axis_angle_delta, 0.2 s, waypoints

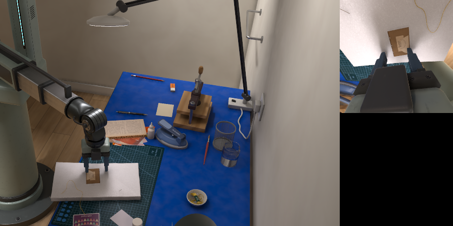R 431 630 41, 0 0 -100, 32 -95 0, 58. Camera 1457 980 1119, -79 -8 -60, -16 98 8

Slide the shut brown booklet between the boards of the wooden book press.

position: -0.7 -1.6 -0.3
